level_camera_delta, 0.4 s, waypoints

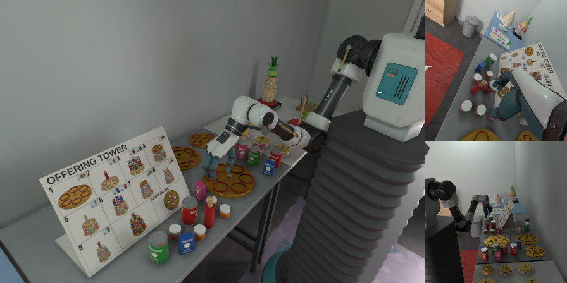R 58 532 716, 0 100 0, -78 0 -63, 50, tips 15 13 124, 24 78 126, 6 80 125, -10 40 66, -22 39 59. Base. Camera 721, 3 50 86, 100 -6 0

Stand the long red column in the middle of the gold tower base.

R472527447500496501496t500502500i500499500m500498500r500500500l501500500 B500500500
